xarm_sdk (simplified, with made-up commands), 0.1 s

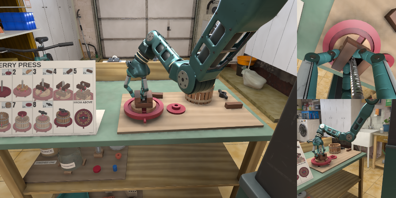R 502 174 106, -1 0 -100, -12 -99 0, 31, tips 0 -27 153, 20 11 152, -20 11 151. Base. Camera -198 272 458, 86 -17 -47, -20 -98 0
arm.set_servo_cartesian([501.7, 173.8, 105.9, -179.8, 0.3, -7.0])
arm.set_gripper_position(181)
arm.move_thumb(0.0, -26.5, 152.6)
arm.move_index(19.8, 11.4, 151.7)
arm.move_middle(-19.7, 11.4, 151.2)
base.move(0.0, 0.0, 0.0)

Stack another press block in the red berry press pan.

arm.set_servo_cartesian([501.7, 173.8, 103.9, -179.8, 0.2, -7.0])
arm.set_gripper_position(102)
arm.move_thumb(0.0, -25.5, 152.1)
arm.move_index(19.3, 10.4, 151.2)
arm.move_middle(-19.7, 10.9, 150.7)
base.move(-0.2, 0.0, 0.0)
